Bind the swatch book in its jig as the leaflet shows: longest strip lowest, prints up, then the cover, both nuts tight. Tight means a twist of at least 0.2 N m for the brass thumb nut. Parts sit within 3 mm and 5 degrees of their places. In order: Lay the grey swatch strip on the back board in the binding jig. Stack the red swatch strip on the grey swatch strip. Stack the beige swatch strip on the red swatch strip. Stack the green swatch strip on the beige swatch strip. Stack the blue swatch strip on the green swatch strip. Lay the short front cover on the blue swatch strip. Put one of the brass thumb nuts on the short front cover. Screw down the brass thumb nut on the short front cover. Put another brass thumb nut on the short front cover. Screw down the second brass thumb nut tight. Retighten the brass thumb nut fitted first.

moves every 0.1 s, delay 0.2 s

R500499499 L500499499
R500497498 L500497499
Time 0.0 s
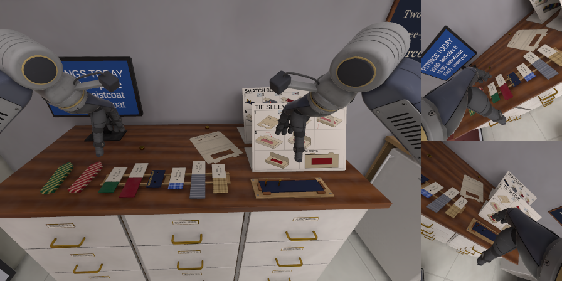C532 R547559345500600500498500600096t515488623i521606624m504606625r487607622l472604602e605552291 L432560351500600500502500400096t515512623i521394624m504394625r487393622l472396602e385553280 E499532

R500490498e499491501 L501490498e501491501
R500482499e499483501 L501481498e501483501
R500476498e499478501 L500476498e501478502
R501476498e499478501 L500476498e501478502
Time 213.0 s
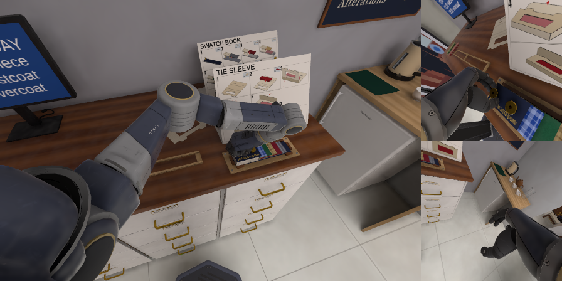C550 R623590242500600500551500586063t515508624i524585625m506586625r490540566l479539560e589540287 L525634351500600501598500478021t515471625i524435625m507436626r490460566l479461559e479565331 E521550

L499499499500502500500t502484495i499507498m500507497l501499497
L499499499500513500500t502483495i499508498m500508497r500500497
L499499500500527500500t502483494i499509497m499509496r500500497l501500498e488490505
L498499500500541500500t501483494r500500497l500500498
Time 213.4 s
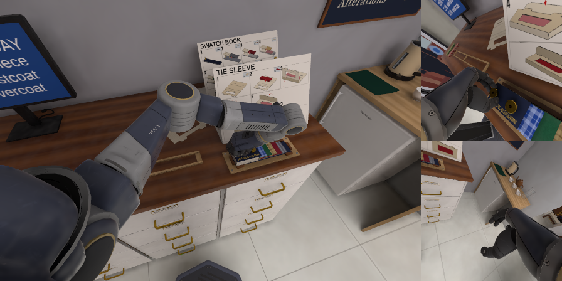C550 R623590242500600500551500586063t515508624i524585625m506586625r490540566l479539560e589540287 L525634350500600500597500474018t515469624i524435625m506436625r490460563l479460557e479565331 E521550

L498499499500550500500t500484495m500508497r500500497l500500498e473480509
L499499499500554500500
L499499499500555500500t500483494m500509497r500499497l500499498e463480506
L499499499500554499500
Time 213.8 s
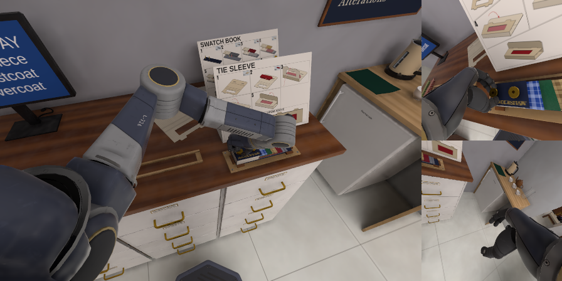C550 R624588242500600500551500586063t515508624i524585625m506586625r490540566l479539560e588540287 L525633351500600500561500421017t515468624i524435625m506436625r490460560l479460554e471558334 E521550

L499499499500554499500e453482501
L499499498500555500500t501484495m500508497r499499498l500499498e455481497
L499499498500553500500
L499499498499545500500e467484493
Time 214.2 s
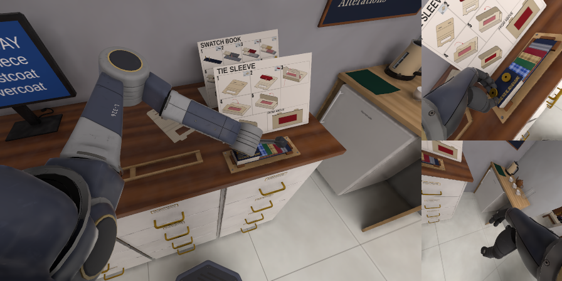C550 R624589242500600500551500586063t515508624i524585625m506586625r490540566l479539560e589539287 L525633350500600500483500401017t514468624i524435625m506436625r491459558l479459552e453549336 E521550

L500499498499534499500t501488497i499506499m500506498r500499500
L500499498500519499500t500496499i500502499m500502499
Lt500501500i500499500m500499500r500500501l500500501
Lt500502500i500498500m500498500r500501500
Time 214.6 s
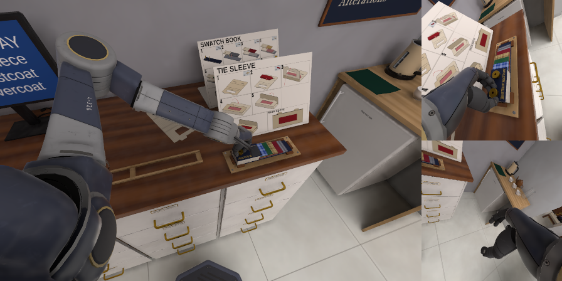C550 R624588242500600499551500586063t515508624i524585625m506586625r490540566l479539560e589539287 L525633350499600501430500429018t515469624i524435625m506436625r490458556l478458551e439542333 E521550

Lt500503500i500498500m500498500
Li500498500
Li500499500
Li500502500
hold
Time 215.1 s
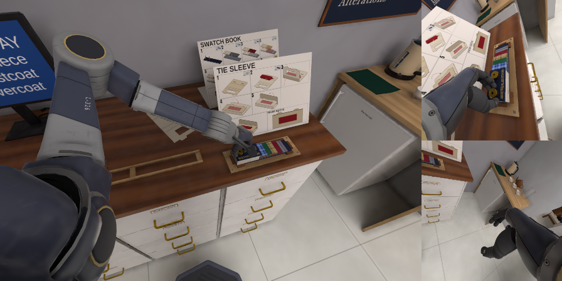C550 R624588242500600500551500586063t515508624i524585625m506586625r490540566l479539560e589539287 L525633350500600501429500430024t514472624i524432625m506433625r490459557l478458552e438541333 E521550

Lm500500499
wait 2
L499499499500487500500e506506503
L499499499500472500500
L501500499500459500500e529515507
L500500500500450500500m500501501
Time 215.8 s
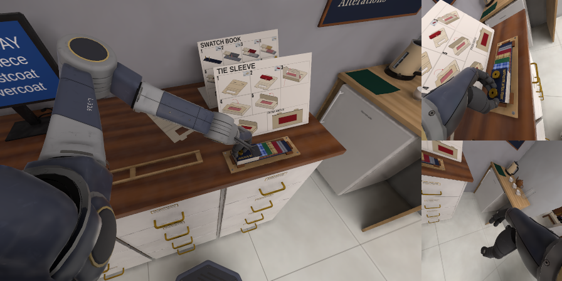C550 R624589242500600500551500586063t515508624i524585625m506586625r490540566l479539560e589540287 L525633350500600500439500421024t514472624i524434625m506432624r490459556l478458552e439543333 E521550

L500499500500446500500e547516504
L500499499500445500500t500502500i500499500m500500501r500501502l501502502
L501499499500445501500m500499500e547520498
L500500499500445501500l501501503
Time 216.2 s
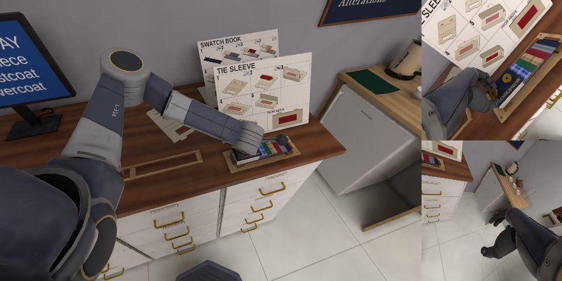C550 R624588242500600500551500586063t515508624i524585625m506586625r490540566l479539560e589539287 L525633351501600500509500400024t514472624i524434625m506433625r490459557l478459552e453550336 E521550

L499500499500445501500r500499504l500500503e540520492
L498501499500447500500t501501500i499499500r500500504l500500503
L499499499500455500500r500501504l500501504
L499499499500466500500t501496500i500503500m500504500r500500505l501501504e519509493
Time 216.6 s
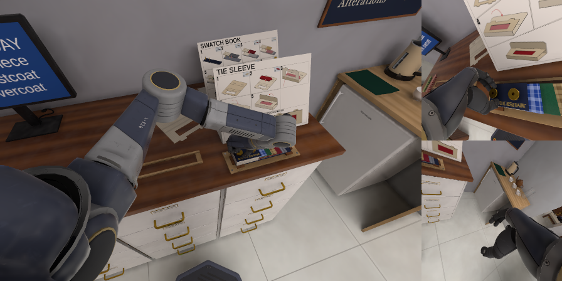C550 R623589242500600500551500586063t515508624i524585625m506586625r490540566l479539560e589539287 L525633351500600500580500440026t514474624i524433625m506432625r490460561l478460555e471559334 E521550

L498500499500481500500m500505500
Lm500505500
L499499499i499500500m500501499
Lt501489497i499504499m500505498r500500498l500499498
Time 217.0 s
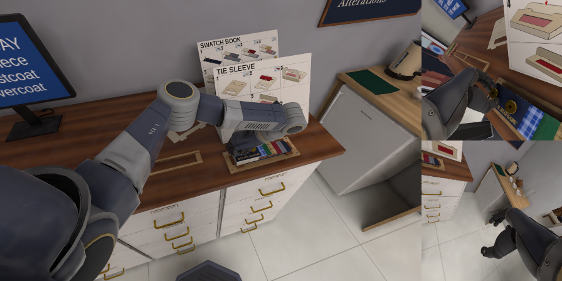C550 R623589242500600500551500586063t515508624i524585625m506586625r490540566l479539560e588539287 L525634350500600500598500478021t515471624i524435625m506435626r490460566l479461560e479564331 E521550

Lt502479492i498510497m500510495r500500497l500500497
L499499499500502500500t502476491i498512496m500512495
L499499499500513500500i498513496m500512495r500500497l501500497
L498499500500527500500t502479492r500500497
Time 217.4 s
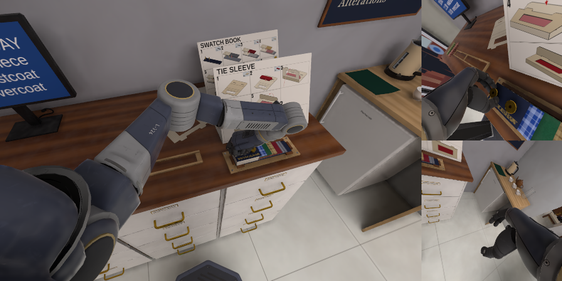C550 R624589242500600500551500586063t515508624i524585625m506586625r490540566l479539560e589540287 L525634350500600500597500477017t516468623i524435625m506436625r490460564l479461558e479564331 E521550

L498499499500541500500t501480493i498512497r500500497l501499498e481486507
L499499499500550499500m499510496r500500497l500500498
Re497501502 L499499499500554499500t500482494i499511497l500500498e467480508
L499499499500554500500t500483494i499510497m500509496r500499497l500500498
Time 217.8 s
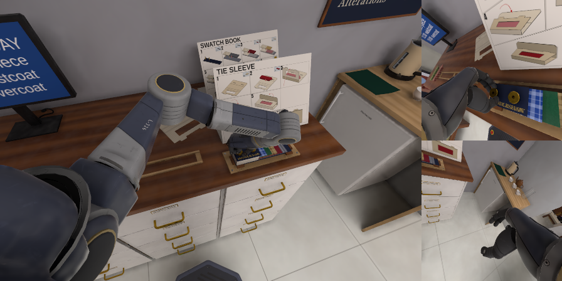C550 R624589242500600500551500586063t515508624i524585625m506586625r490540566l479539560e589540287 L525634350500600500576500435017t516468623i523435625m506437625r490460561l479460555e474561333 E521550

L499500499500554500500t500484495i499509497m500508497l500499498e458480504
L499500499500555500500t500485495
L499499498500555500500i499507498r499499499l500499499e454482497
L499500498500553500500m500507497r499499499l500499499
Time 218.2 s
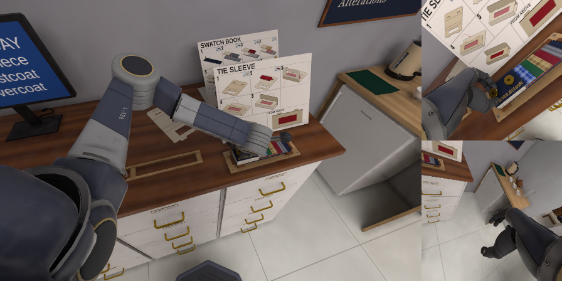C550 R624589242500600500551500586063t515508624i524585625m506586625r490540566l479539560e589540287 L525634351500600500504500400017t515469624i524436625m506437625r491459557l479460552e458552336 E521550

L499499498499545499500e467485493
L499499498499534499500t501489497i499506498m500506498r500499499
L500499498500519499500t500497499i500503499m500502499r501500500
Lt500501500i500499500m500499500r500500501l500501501
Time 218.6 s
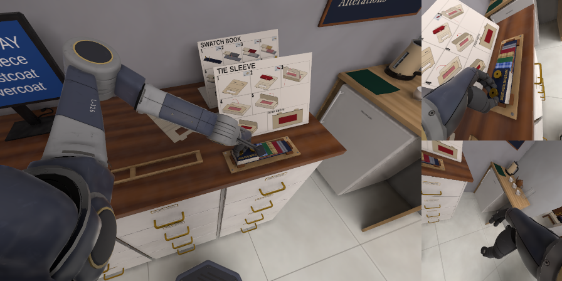C550 R624588242500600500551500586063t515508624i524585625m506586625r490540566l479539560e589539287 L525633350499600500436500423017t515468623i524435625m505436625r490458557l478459551e440544333 E521550

Lt500502500i500498500m500498500
Lt500503500i500497500m500498500
hold
L500500499500500500500i499500500
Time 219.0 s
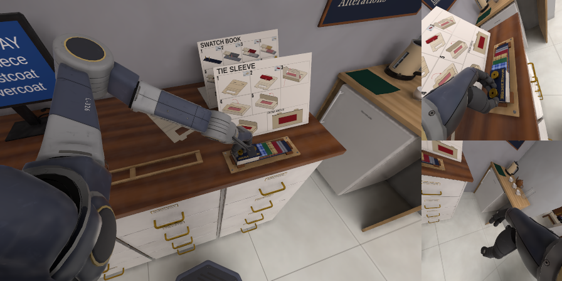C550 R624589242500600500551500586063t515508624i524585625m506586625r490540566l479539560e589539287 L525633350500600501428500430022t515471624i524433625m505434625r490458557l478460552e437542333 E521550

Li500501500
Li500501500
hold
Lm500500499
L499499499500498500500
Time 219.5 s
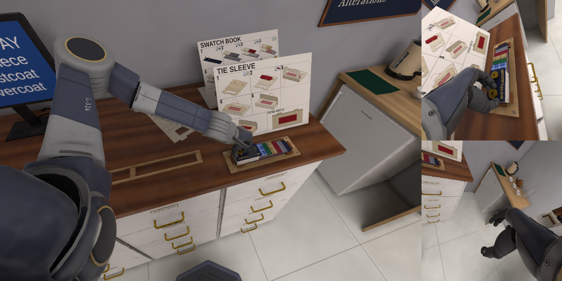C550 R624589242500600500551500586063t515508624i524585625m506586625r490540566l479539560e589539287 L525633350500600500428500430024t515472624i524433625m505433625r490458557l478460552e437543333 E521550

L499499499500487500500e508504502
L499500499500473500500
L500500499500459500500m500500501r500501500e528517507
L500499500500450500500
L501499499500446500500e549518504
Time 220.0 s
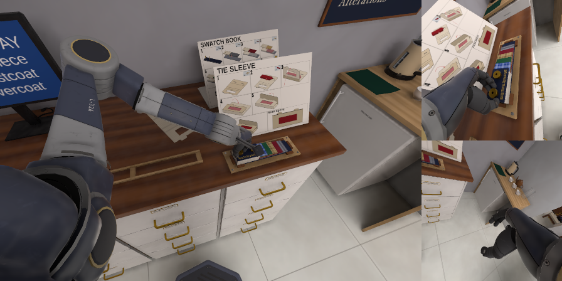C550 R624588242500600500551500586063t515508624i524585625m506586625r490540566l479539560e589539287 L525633350500600500444500417024t515472624i524433625m505433624r490458557l478460552e440545334 E521550

L500500499500445500500t500501500m501499500r500500503l501501503
L500499499500445501500t500502501i500499500r500501504e547519498
L499499499500445501500
L499500499500445501500r500502503l500500502e541519492
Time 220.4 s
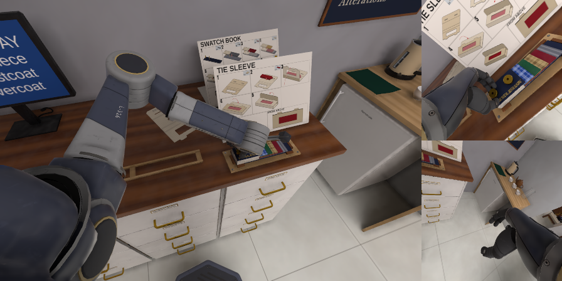C550 R624588242500600499551500586063t515508624i524585625m506586625r490540566l479539560e588539287 L525632351501600500519500402025t515473624i524433625m505433625r490459558l478460553e458552336 E521550

L499501499500446501500r500501503
L499499500500455500500r500500502l500500502
L498500499500466500500t500495500i500503500m500504500r500499503l501500504e517511493
L498500499500481500500t500494500i500504500m500505500
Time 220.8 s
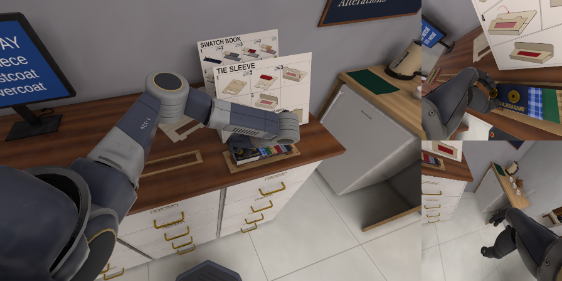C550 R624588242500600500551500586063t515508624i524585625m506586625r490540566l479539560e588539287 L525633351500600500585500448027t515474625i524432625m506432625r490461563l478461556e474561333 E521550

L499499499500494500500i500504500m500505500
Lt500499500i499500500m500501500
Lt501492497i499503499m500503498r500500499l500500499
Lt501485495i499506498m500506497r500500497l500500497
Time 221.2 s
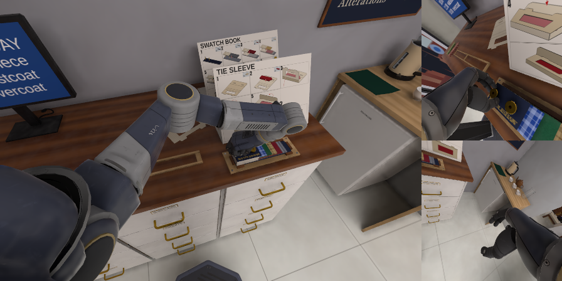C550 R623589242500600500551500586063t515508624i524585625m506586625r490540566l479539560e588539287 L525634351500600500598500478021t515471625i524435625m506436626r490460566l479461560e479565331 E521550

L499500499500502500500t501484495i499507498m500507497
L498499499500514500500t501483495i499508498m500508497r500500497l501500497
L498499499500528499500t502482494i499509498m500509497r500500497
L498499499500540499500t501481493i499510497m499510496l501499498e479485508
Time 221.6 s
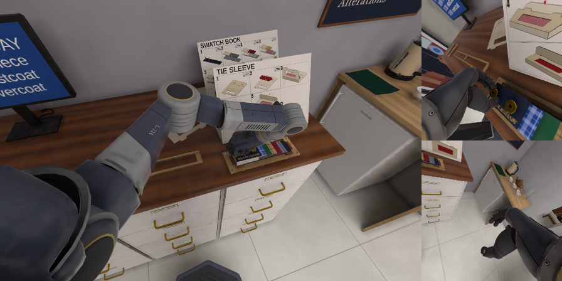C550 R623589242500600500551500586063t515508624i524585625m506586625r490540566l479539560e588539287 L525634350499600500597501474018t515468624i524435625m506436625r490460563l479461557e479565331 E521550

L498499500500550500500t501482494m499509497r500500497l500500498
L499499500500554500500t501483495l500500498e467480508
L499499499500554500500t501484495i498509498m500508497r500499497l500500498
L499500498500554500500e458480504
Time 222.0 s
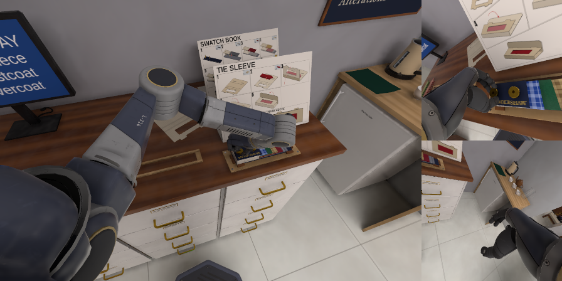C550 R624588242500600500551500586063t515508624i524585625m506586625r490540566l479539560e588539287 L525632351500600500561500421017t516468624i524435625m505436625r490460560l479460554e470558334 E521550

L499500499500554500500t500485495i499507498m501507497l500499498e454480501
L499500498500555500500t500487496r499499498e453482497
L499500498500553499500t500488496i499506498m500506498
L499500498499545499500r500499499l500499499e466485493
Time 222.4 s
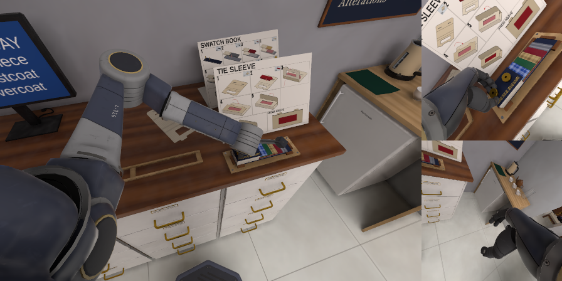C550 R624589242500600500551500586063t515508624i524585625m506586625r490540566l479539560e589539287 L525633351499600500483500401017t516468624i524435625m506436625r490459558l479460552e453550336 E521550

L500499498499535499500t500491498i499504499m500505499
L500499498500519499500t500497499i500502499m501502499
L500499498500506500500t500501500i501500500m501500500r500501500l500501501
Lt500502500i500498500m500498500
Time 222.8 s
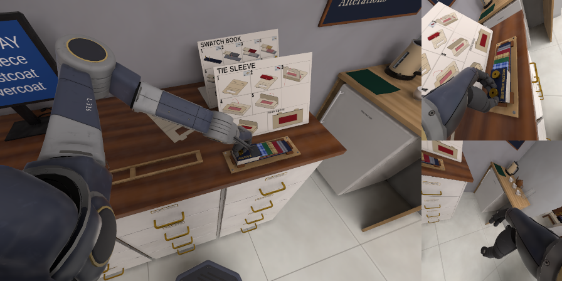C550 R624588242500600500551500586063t515508624i524585625m506586625r490540566l479539560e589539287 L525633350500600501430500429018t515469624i524435625m506436625r490458556l478459551e438543333 E521550

Lt500503500i500497500m500497500
Lt500503500
L500500499i500499500m500499499
Li500501500
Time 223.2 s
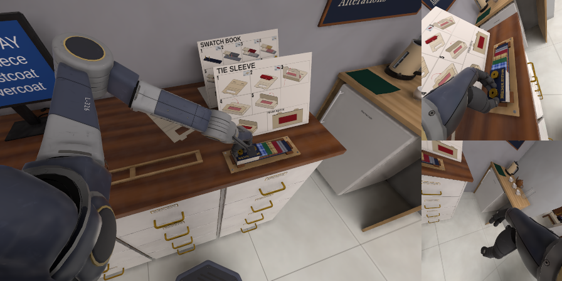C550 R624588242500600500551500586063t515508624i524585625m506586625r490540566l479539560e589539287 L525633350499600501428500431024t515471624i524432625m506432626r490459556l478460552e437542333 E521550

hold
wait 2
L499499499500486499500t500501500r500501502l500500503
L499499499500471499500t500502500r500500505l501501503e515514505
L500500499500459500500r500500505
